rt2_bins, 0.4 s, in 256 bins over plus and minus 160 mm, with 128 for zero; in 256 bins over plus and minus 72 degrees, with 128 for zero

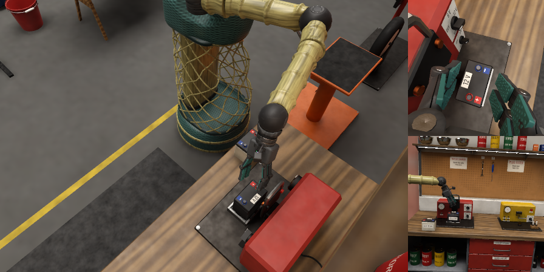R 768 -691 215, 19 -45 -87, -98 -5 -19, 60. Camera 965 -1154 1171, -38 41 -83, 73 69 1

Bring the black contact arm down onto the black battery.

0 133 122 173 149 111 132 145
